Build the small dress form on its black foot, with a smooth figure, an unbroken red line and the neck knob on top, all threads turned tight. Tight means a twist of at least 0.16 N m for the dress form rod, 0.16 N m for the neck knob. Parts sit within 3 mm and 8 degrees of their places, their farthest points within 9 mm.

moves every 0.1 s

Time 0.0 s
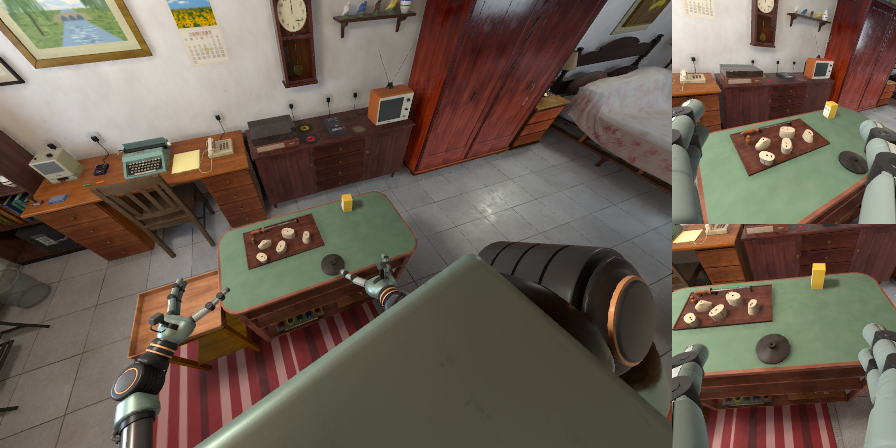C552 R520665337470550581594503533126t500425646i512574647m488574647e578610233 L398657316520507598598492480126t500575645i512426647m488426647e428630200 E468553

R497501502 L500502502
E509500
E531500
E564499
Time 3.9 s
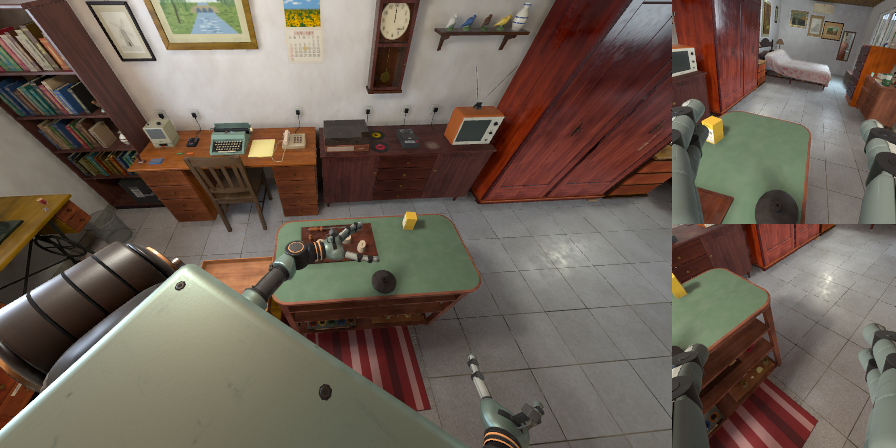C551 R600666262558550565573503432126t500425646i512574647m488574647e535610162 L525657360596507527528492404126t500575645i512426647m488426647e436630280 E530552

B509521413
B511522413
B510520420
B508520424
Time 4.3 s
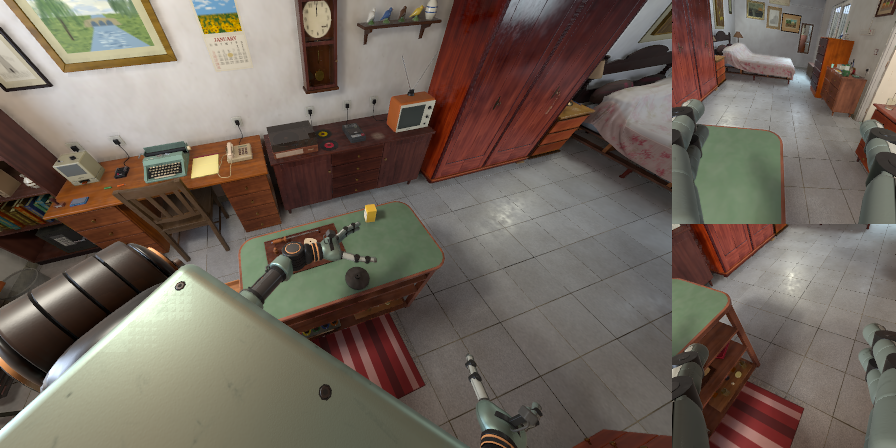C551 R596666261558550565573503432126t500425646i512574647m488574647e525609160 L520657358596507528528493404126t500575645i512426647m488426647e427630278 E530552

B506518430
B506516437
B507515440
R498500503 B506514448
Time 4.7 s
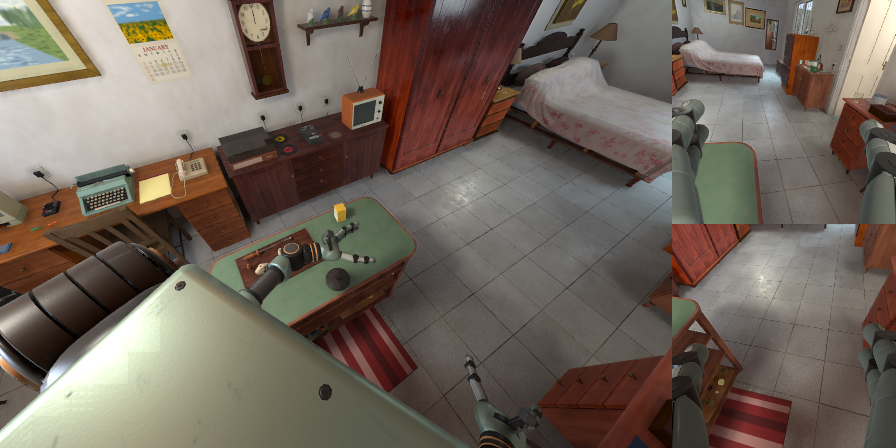C551 R595666260558550564573503432126t500425646i512574647m488574647e522608160 L519657358596507528528493404126t500575645i512426647m488426647e427630279 E530552

B505513453
B504512458
R494499503 B503509466
B502507472
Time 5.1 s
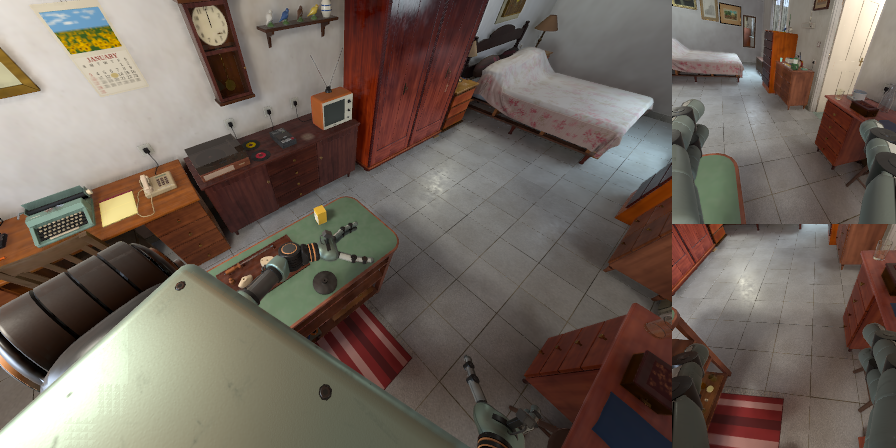C551 R593665259558550564573503432126t500425646i512574647m488574647e519607159 L517657357596507528528493404126t500575645i512426647m488426647e424629277 E530552

B501504480
R497501503 B501502488
hold
hold
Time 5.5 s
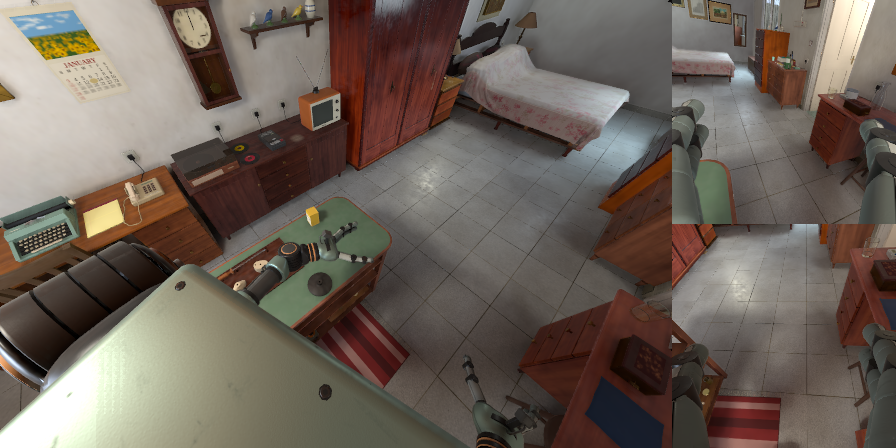C551 R592665259558550564573503432126t500425646i512574647m488574647e518607160 L516657357596507528528493404126t500575645i512426647m488426647e422629276 E530552

hold
hold
R496500503 L498501501
R496502503 L498504501
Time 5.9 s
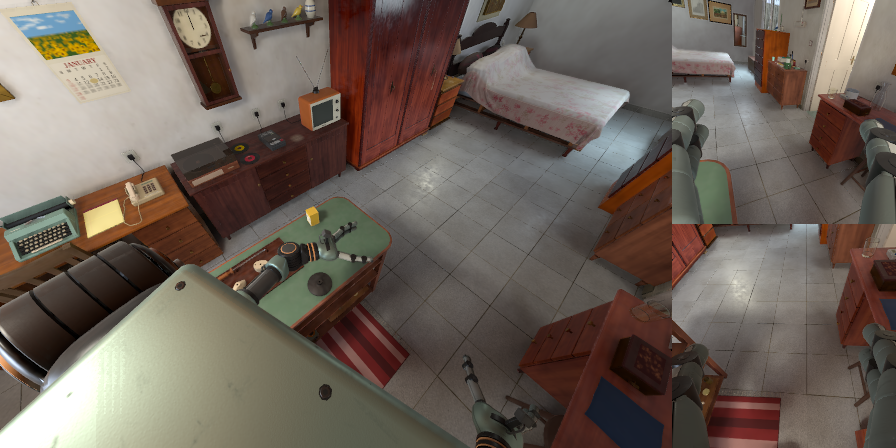C551 R592665260558550564573503432126t500425646i512574647m488574647e517607160 L516656357596507528528493404126t500575645i512426647m488426647e422629276 E530552

R496507503e521508490 L498509501e507510493
R496515503e522515489 L499517500e508518492
R496521502e522521489 L499523500e507523492
R497526502e523523490 L499528500e509525493
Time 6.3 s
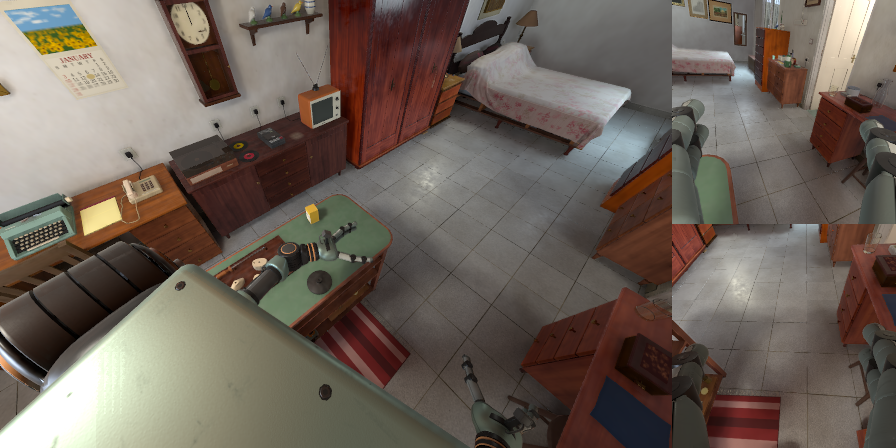C551 R592666260558550564573503432126t500425646i512574647m488574647e517606160 L516657357596507528528493404126t500575645i512426647m488426647e422628276 E530552

R497527502e523524490 L499529500e509525493
R497525502e522524490 L499527500e508525493
R497523502e521522490 L499524500e507524493
R497521502e521522490 L498523500e507524492
